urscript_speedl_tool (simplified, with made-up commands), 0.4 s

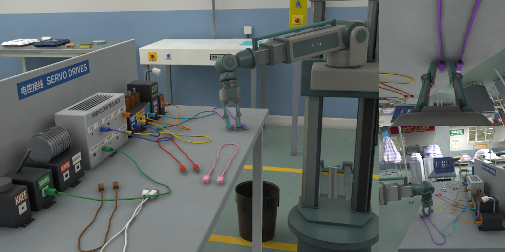R 145 516 1673, 7 93 -37, 98 0 19, 26. Base. Camera 537, -1 30 96, 100 4 0

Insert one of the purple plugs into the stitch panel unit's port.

speedl(in_tool([0.000, 0.000, 0.001, 0.00, 0.00, 0.00]), a=5)
rq_move(255)
set_base([0.000, 0.000, 0.000])
